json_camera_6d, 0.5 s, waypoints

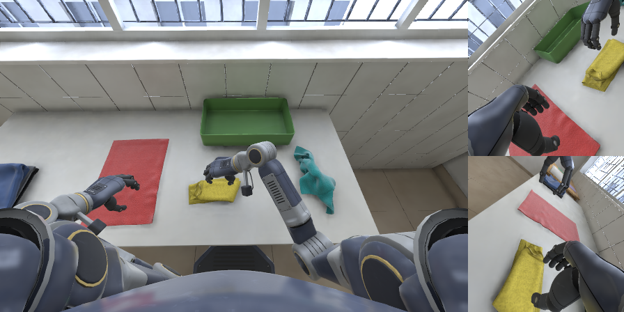R -52 97 658, -8 52 85, -99 -15 0, 57, tips 15 11 125, 21 83 125, 4 83 125, -13 83 121, -28 86 109. L -341 133 562, 2 46 89, -30 85 -43, 52, tips 15 -13 124, 21 -80 125, 4 -80 125, -12 -81 122, -28 -83 109. Base. Head 0 58. Camera 1485, 0 -53 -85
{"right": {"position": [-0.052, 0.097, 0.658], "rotation": [-0.126, 0.843, -0.523, -0.989, -0.149, -0.002], "gripper": 0.057, "thumb": [0.015, 0.011, 0.125], "index": [0.021, 0.083, 0.125], "middle": [0.004, 0.083, 0.125], "ring": [-0.013, 0.083, 0.121], "little": [-0.028, 0.086, 0.109]}, "left": {"position": [-0.341, 0.133, 0.562], "rotation": [0.954, 0.255, -0.155, -0.298, 0.852, -0.431], "gripper": 0.052, "thumb": [0.015, -0.013, 0.124], "index": [0.021, -0.080, 0.125], "middle": [0.004, -0.080, 0.125], "ring": [-0.012, -0.081, 0.122], "little": [-0.028, -0.083, 0.109]}, "base": [0.000, 0.000, 0.000], "head": [0.000, 1.011]}

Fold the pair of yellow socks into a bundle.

{"right": {"position": [-0.001, 0.104, 0.670], "rotation": [-0.189, 0.833, -0.521, -0.957, -0.275, -0.092], "gripper": 0.057, "thumb": [0.015, 0.010, 0.124], "index": [0.021, 0.083, 0.125], "middle": [0.004, 0.083, 0.125], "ring": [-0.013, 0.083, 0.121], "little": [-0.027, 0.086, 0.109]}, "left": {"position": [-0.341, 0.133, 0.562], "rotation": [0.954, 0.255, -0.155, -0.298, 0.852, -0.431], "gripper": 0.052, "thumb": [0.015, -0.014, 0.124], "index": [0.021, -0.080, 0.125], "middle": [0.004, -0.081, 0.125], "ring": [-0.013, -0.081, 0.122], "little": [-0.028, -0.082, 0.110]}, "base": [0.000, 0.000, 0.000], "head": [0.001, 1.011]}
